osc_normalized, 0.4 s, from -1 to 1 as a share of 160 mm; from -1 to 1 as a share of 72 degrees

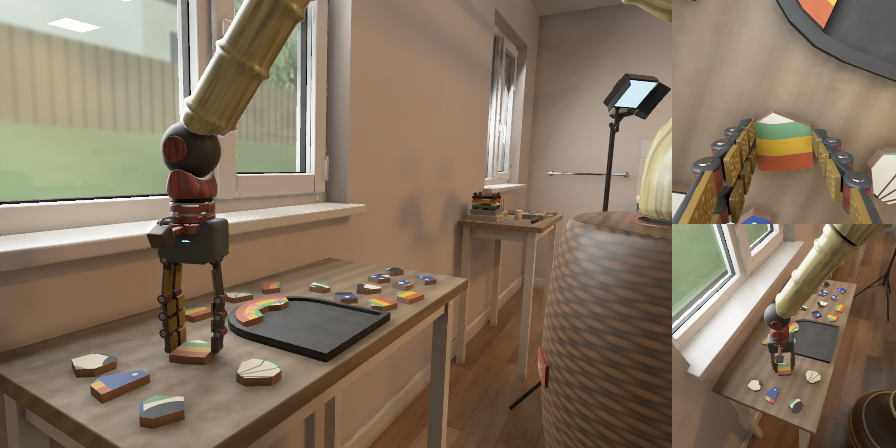R 684 19 29, 0 -1 -100, -99 -13 0, 53. Camera 296 576 289, 29 -95 -13, -96 -30 2

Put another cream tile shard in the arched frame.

[-0.070, -0.126, 0.193, -0.001, -0.003, -0.064, 0.29]
